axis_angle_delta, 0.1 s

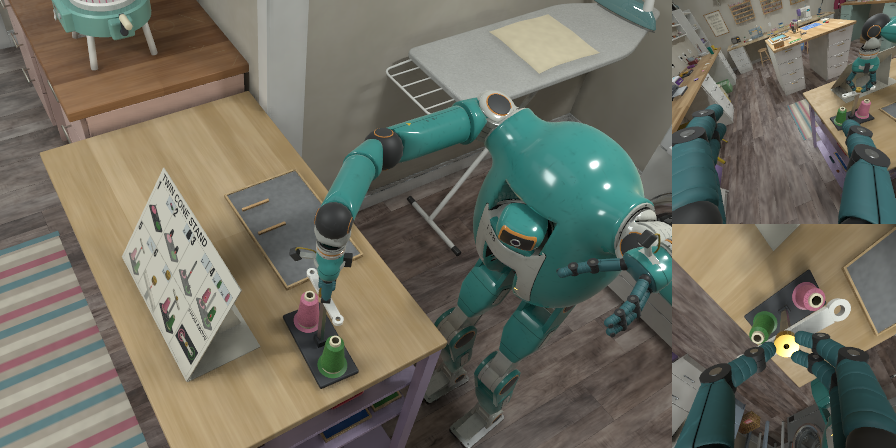R 603 -107 1034, -1 0 -100, -63 -78 1, 17, tips 0 -17 145, 12 19 147, -12 15 146. L 355 298 1313, 90 -24 -38, -35 -89 -28, 126, tips 0 75 145, 12 -74 147, -12 -74 147. Base. Camera 1137 537 2207, -43 -51 -75, -81 58 7

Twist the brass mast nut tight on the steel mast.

right position: 0.0 0.0 0.1; rotation: 0.09 -0.10 0.99 0.7; gripper: 2.0; thumb: 0.0 -0.2 0.0; index: 0.0 0.2 0.0; middle: 0.0 0.2 0.0
left position: 0.0 0.0 0.0
base: 0.0 0.0 0.0
